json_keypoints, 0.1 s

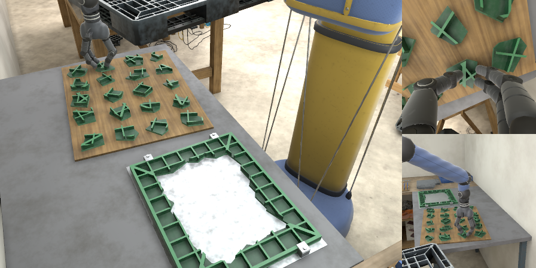R 556 -746 39, 0 0 -100, 58 -81 1, 25, tips 0 -24 176, 15 23 178, -15 23 178. Base. Camera 1216 430 754, -55 -52 -65, -68 73 0
{"arm": {"points": [555.4, -745.2, 159.0, 542.8, -727.4, 38.9, 569.0, -763.9, 39.1], "thumb": [0.0, -24.3, 176.2], "index": [15.2, 23.5, 178.1], "middle": [-15.2, 22.8, 177.7]}, "base": [0.0, 0.0, 0.000]}

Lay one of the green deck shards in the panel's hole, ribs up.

{"arm": {"points": [555.3, -745.2, 170.4, 547.2, -733.5, 50.3, 564.7, -757.9, 50.5], "thumb": [0.0, -15.7, 173.6], "index": [15.2, 17.3, 176.3], "middle": [-15.2, 16.4, 175.5]}}
